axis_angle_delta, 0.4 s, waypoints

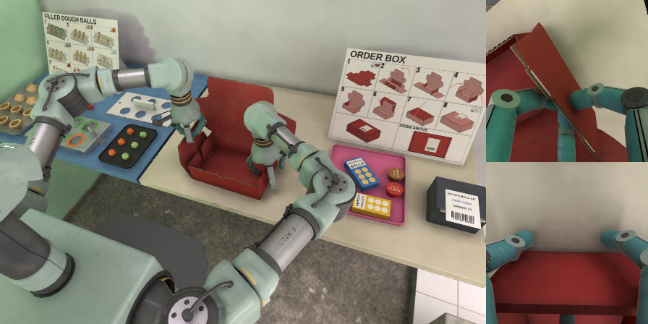R 554 -164 820, 1 -9 -100, -86 51 -5, 79, tips 0 -48 147, 41 24 146, -41 23 145. L 547 96 917, 1 3 -100, 3 100 3, 1, tips 0 12 131, 6 -4 132, -6 -4 132. Base. Camera -16 -370 1593, 58 30 -76, 37 -92 -8

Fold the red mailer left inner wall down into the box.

right position: -0.1 -0.1 -1.8; rotation: -0.97 0.18 -0.18 3.1; gripper: 9.6; thumb: 0.0 0.0 0.0; index: 0.0 -0.1 0.0; middle: -2.5 0.4 0.2
left position: 0.3 5.2 -0.5; rotation: -1.00 0.02 0.00 12.8; gripper: 6.5; thumb: 0.0 3.1 0.8; index: 2.8 -1.6 0.8; middle: -2.8 -1.6 0.9
base: 0.0 0.0 0.0
